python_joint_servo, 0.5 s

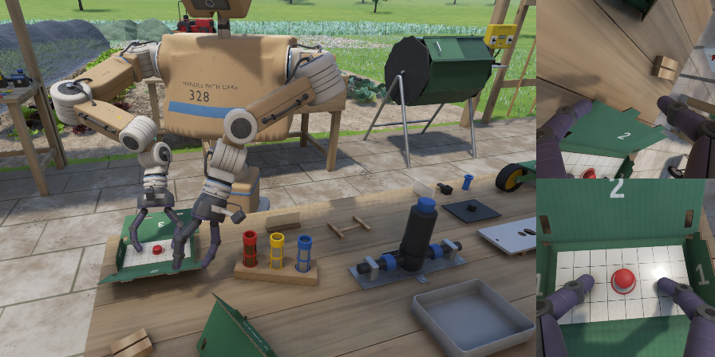R joints 79 15 -106 100 -54 -47 -124, 450 -73 19, 55 18 -81, 31 -95 1, 70, tips 0 -43 145, 0 43 145. L joints 97 9 -119 80 -40 -17 -42, 563 74 86, 54 -22 -81, 75 -32 58, 72, tips 0 43 145, 0 -45 145. Torso joints 496. Base. Camera 1040 313 553, -87 -15 -46, -17 99 1
right.servo_j([1.374, 0.259, -1.853, 1.754, -0.936, -0.827, -2.160])
right.gripper.move(0.070)
right.move_thumb(0.000, -0.043, 0.145)
right.move_index(0.000, 0.043, 0.145)
left.servo_j([1.700, 0.153, -2.085, 1.392, -0.697, -0.289, -0.738])
left.gripper.move(0.072)
left.move_thumb(0.000, 0.043, 0.145)
left.move_index(0.000, -0.045, 0.145)
torso.move(0.496)
base.move(0.000, 0.000, 0.000)

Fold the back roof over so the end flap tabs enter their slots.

right.servo_j([1.365, 0.264, -1.865, 1.741, -0.902, -0.813, -2.193])
right.gripper.move(0.071)
right.move_thumb(0.000, -0.044, 0.145)
right.move_index(0.000, 0.043, 0.147)
left.servo_j([1.642, 0.177, -2.116, 1.333, -0.616, -0.279, -0.807])
left.gripper.move(0.065)
left.move_index(0.000, -0.038, 0.145)
